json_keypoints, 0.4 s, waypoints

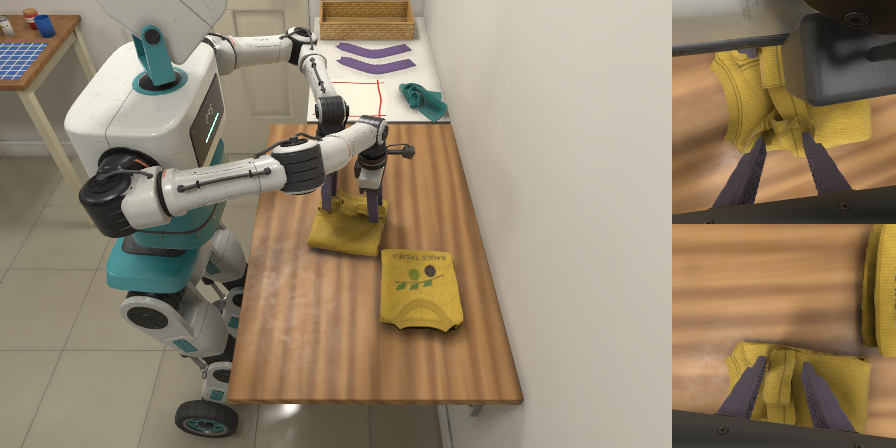R 496 109 42, 10 2 -100, -16 -99 -3, 50. L 371 139 48, -2 -12 -99, -15 -98 12, 51. Base. Camera 458 -787 956, -5 68 -74, 100 7 0
{"right": {"points": [484.6, 107.4, 161.8, 501.6, 143.6, 43.4, 490.7, 74.8, 41.3]}, "left": {"points": [373.0, 153.4, 167.1, 365.8, 104.3, 52.3, 376.4, 173.5, 43.7]}, "base": [0.0, 0.0, 0.000]}

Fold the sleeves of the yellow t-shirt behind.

{"right": {"points": [475.2, 78.6, 161.4, 495.3, 136.1, 52.3, 484.6, 68.9, 37.2]}, "left": {"points": [368.4, 93.6, 169.9, 367.8, 84.9, 45.2, 378.2, 153.0, 60.3]}, "base": [-0.1, 0.0, 0.000]}
